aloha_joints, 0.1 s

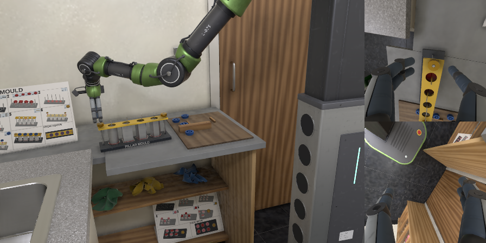R joints -37 -42 129 -4 -109 -3, 179 -158 904, 26 16 -95, 72 62 30, 126, tips 0 -75 146, 12 74 147, -12 74 147. L joints 62 36 65 26 -79 126, 406 755 1012, -12 1 -99, 98 15 -11, 68, tips 0 56 145, 12 -29 146, -12 -29 147. Torso joints 757. Base. Camera -814 583 1384, 93 -14 -33, -17 -98 -6
[1.076, 0.620, 1.140, 0.454, -1.385, 2.203, 0.54, 0.000, 0.056, 0.145, 0.012, -0.029, 0.146, -0.012, -0.029, 0.147, -0.649, -0.741, 2.250, -0.063, -1.894, -0.044, 1.00, 0.000, -0.075, 0.146, 0.012, 0.074, 0.147, -0.012, 0.074, 0.147, 0.757, 0.000, 0.000, 0.000]

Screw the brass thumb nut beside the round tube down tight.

[1.063, 0.581, 1.197, 0.386, -1.284, 2.407, 0.42, 0.000, 0.044, 0.145, 0.012, -0.025, 0.147, -0.012, -0.024, 0.147, -0.648, -0.741, 2.250, -0.063, -1.894, -0.044, 1.00, 0.000, -0.075, 0.146, 0.012, 0.074, 0.147, -0.012, 0.074, 0.147, 0.757, 0.000, 0.000, 0.000]
